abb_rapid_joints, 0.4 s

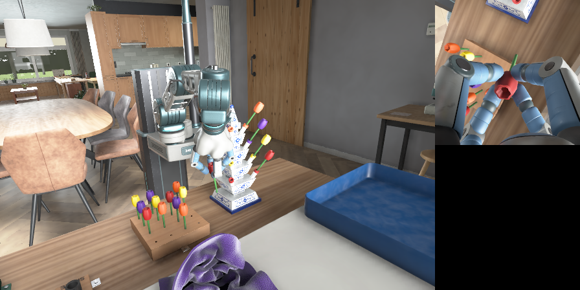R joints 35 -27 51 49 27 107 -15, 590 -155 983, -39 19 -90, 84 -32 -44, 20, tips 0 -20 156, 19 0 157, 0 19 157, -20 0 157. Torso joints 583. Base. Camera 1205 -551 1306, -78 53 -32, 57 82 -5
MoveAbsJ [35.1,-26.6,51.3,48.6,27.2,106.6,-14.9], vmax, fine, tool0;
g_MoveTo 20.4;
Set_thumb [0.0,-20.3,155.8];
Set_index [19.5,0.0,156.9];
Set_middle [0.0,19.1,156.8];
Set_ring [-19.7,0.0,156.6];
Set_torso [583.4];
Set_base [0.0,0.0,0.0];

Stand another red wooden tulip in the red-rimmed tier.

MoveAbsJ [32.9,-31.0,52.4,51.3,38.7,113.9,-29.4], vmax, fine, tool0;
g_MoveTo 5.6;
Set_thumb [0.0,-5.2,147.9];
Set_index [-6.4,0.0,141.7];
Set_middle [0.0,-5.6,141.7];
Set_ring [4.7,0.0,141.8];
Set_base [0.1,0.0,0.0];
